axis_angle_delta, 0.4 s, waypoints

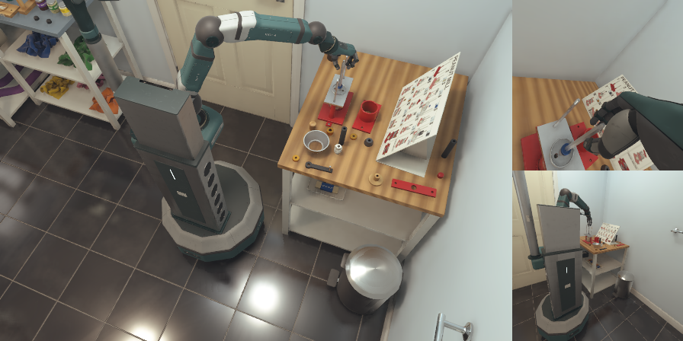R 403 -515 1006, 7 -5 -100, 50 -86 8, 24, tips 15 27 124, 23 66 125, 6 66 125. Base. Camera -740 -678 2125, 45 23 -86, 37 -93 -6

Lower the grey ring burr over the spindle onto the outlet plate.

position: 0.0 0.0 5.3; rotation: 0.63 -0.46 0.63 0.1; gripper: 2.3; thumb: 0.0 0.0 0.0; index: 0.0 0.0 0.0; middle: 0.0 0.0 0.0
base: 0.0 0.0 0.0
